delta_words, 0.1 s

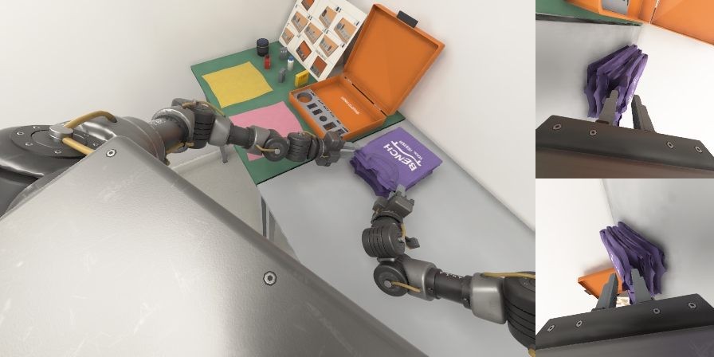R 384 620 326, 53 31 79, -28 94 -18, 25. L 283 620 481, 94 30 17, 28 -94 18, 25. Base. Camera 715, 0 86 52, 100 0 0

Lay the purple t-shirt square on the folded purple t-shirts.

R left 7 up 3 near 10 tipaway 0 L left 12 up 3 near 3 tipaway 0 B500500500
